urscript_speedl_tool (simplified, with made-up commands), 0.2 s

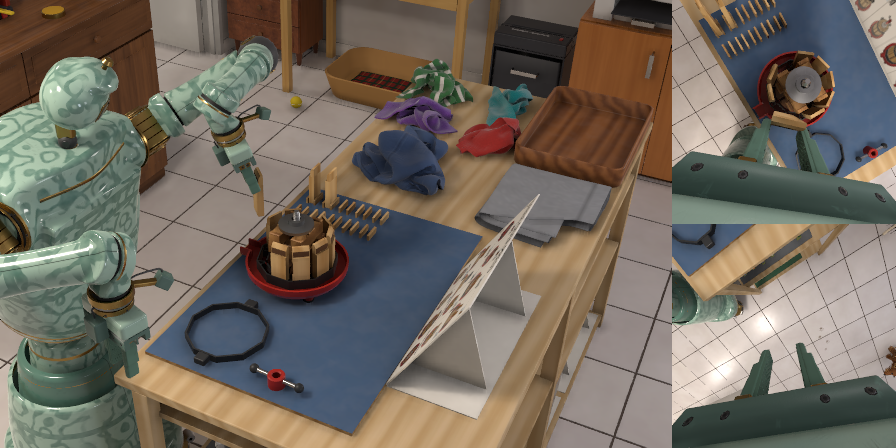R -327 1003 1052, 1 100 1, 71 0 -70, 34. L -170 1034 1640, 29 95 11, 34 1 -94, 36. Base. Camera 1297, 1 57 82, 100 -1 0

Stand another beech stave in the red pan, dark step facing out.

right: speedl(in_tool([0.000, 0.000, 0.000, 0.00, 0.00, 0.00]), a=5)
right: rq_move(176)
left: speedl(in_tool([-0.034, 0.112, 0.035, 0.12, -0.01, -0.32]), a=5)
left: rq_move(194)
set_base([0.000, 0.000, 0.00])
